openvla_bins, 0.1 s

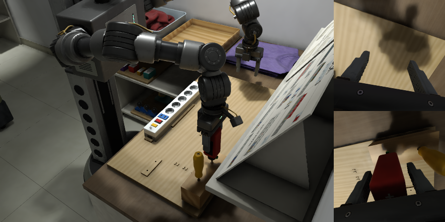R 143 93 978, 7 77 64, -57 56 -61, 64. L 365 -181 1410, 7 77 64, 85 28 -44, 72. Base. Camera 1659, -7 -77 -64

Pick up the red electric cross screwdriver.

128 130 130 128 128 128 149 128 128 128 128 128 128 168 128 128 128
